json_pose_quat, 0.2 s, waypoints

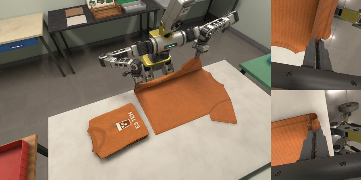R 255 -351 80, 0 0 -100, -100 0 0, 5. L 258 155 188, 0 0 -100, -100 0 0, 4. Base. Camera 933 -597 912, -60 20 -78, 37 93 -4
{"right": {"position": [0.255, -0.351, 0.080], "rotation": [0.000, -0.707, 0.707, -0.002], "gripper": 0.005}, "left": {"position": [0.258, 0.155, 0.188], "rotation": [0.000, 0.708, -0.706, 0.000], "gripper": 0.004}, "base": [0.000, 0.000, 0.000]}

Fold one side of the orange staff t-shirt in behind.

{"right": {"position": [0.257, -0.351, 0.080], "rotation": [-0.007, -0.707, 0.707, 0.006], "gripper": 0.004}, "left": {"position": [0.265, 0.154, 0.188], "rotation": [0.007, 0.708, -0.706, -0.006]}}
